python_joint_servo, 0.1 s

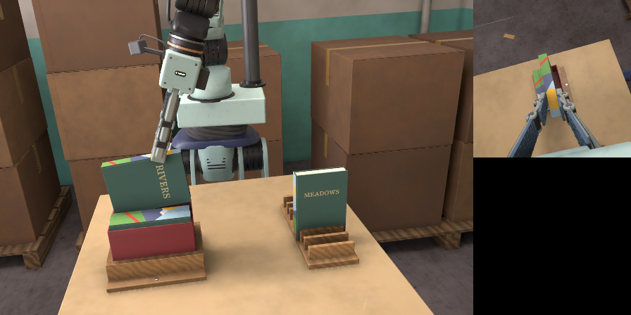R joints -13 35 -16 80 -12 64 88, 607 -67 236, 5 -34 -94, -99 -13 0, 21. Torso joints 438. Base. Camera 1363 83 516, -93 -1 -38, 1 100 -6
arm.servo_j([-0.234, 0.612, -0.283, 1.394, -0.202, 1.115, 1.534])
arm.gripper.move(0.021)
torso.move(0.438)
base.move(0.000, 0.000, 0.000)

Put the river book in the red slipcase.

arm.servo_j([-0.233, 0.618, -0.285, 1.404, -0.204, 1.098, 1.537])
arm.gripper.move(0.000)
